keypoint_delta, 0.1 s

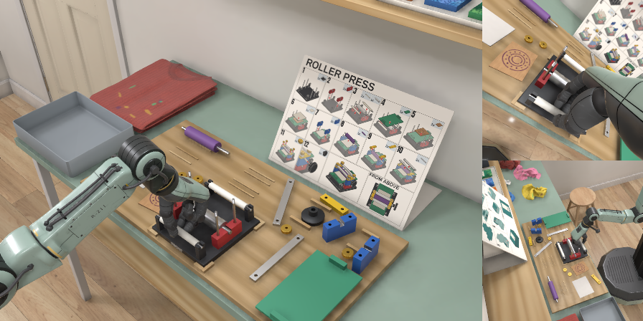R -175 886 878, -14 98 -15, 69 21 70, 12, tips 19 39 149, 31 69 150, 8 70 149, -13 51 68. Base. Camera 965, -3 62 78, 100 4 0

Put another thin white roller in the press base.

R500501500503501503497499497t500500500i500500500m500500500r500500501 B500500500
